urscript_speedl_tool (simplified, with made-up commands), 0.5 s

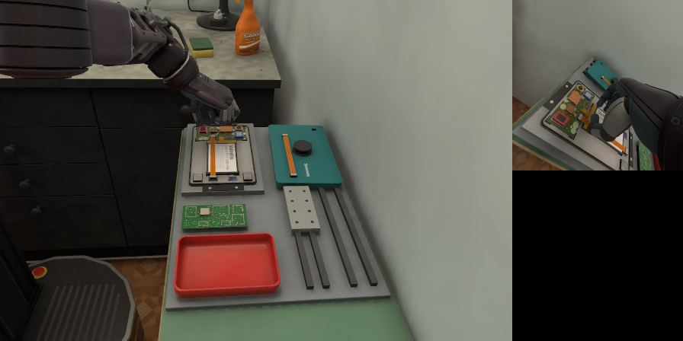R -58 380 619, 4 100 1, 99 -4 9, 7, tips 14 25 90, 15 54 92, 5 36 62, -8 33 56, -18 33 50. Base. Camera 1317, 3 61 79, 100 -5 0

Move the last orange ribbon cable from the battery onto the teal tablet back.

speedl(in_tool([-0.002, -0.008, 0.000, -0.02, -0.01, 0.00]), a=5)
rq_move(232)
set_thumb([0.000, 0.000, 0.000])
set_index([0.000, 0.000, 0.000])
set_middle([0.000, 0.000, 0.000])
set_ring([0.000, 0.000, 0.000])
set_little([0.000, 0.000, 0.000])
set_base([0.000, 0.000, 0.000])
